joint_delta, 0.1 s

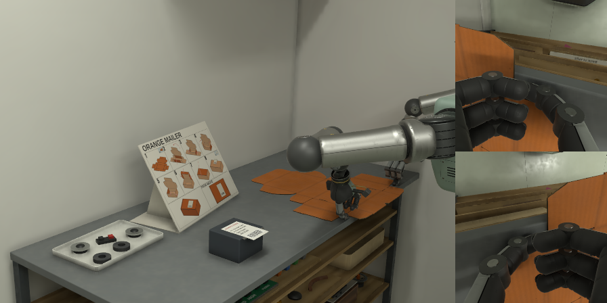R joints 106 67 -124 100 -60 22 26, 476 -350 12, -4 37 -93, -12 92 37, 0, tips 0 5 143, 23 11 108, 0 11 109, -23 11 108. L joints 78 49 -90 126 -66 -8 79, 415 97 13, 5 -36 -93, -12 92 -37, 0, tips 0 -3 143, 23 -11 109, 0 -11 108, -23 -11 109. Torso joints 657. Base. Camera -544 1649 721, 67 -69 -27, -71 -70 2

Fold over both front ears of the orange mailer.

R488476508494509499520500t500489505i500500500m500500500r500500500 L502490501471498510486503t500513507i500500500m500500500r500500500 T499 B500500500
